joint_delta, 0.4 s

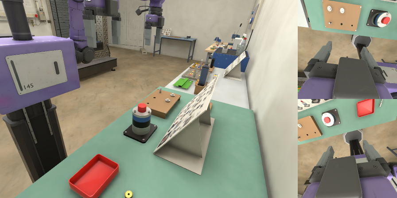R joints 138 -3 81 60 89 132 -163, 417 79 414, 0 0 -100, 0 -100 0, 94. L joints 170 -11 -44 94 48 -104 -11, 391 437 384, 0 0 -100, 0 -100 0, 94. Torso joints 740. Base. Camera 807 -297 488, -44 77 -46, 85 52 7

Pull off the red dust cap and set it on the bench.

R500500500500500500500500 B548505628
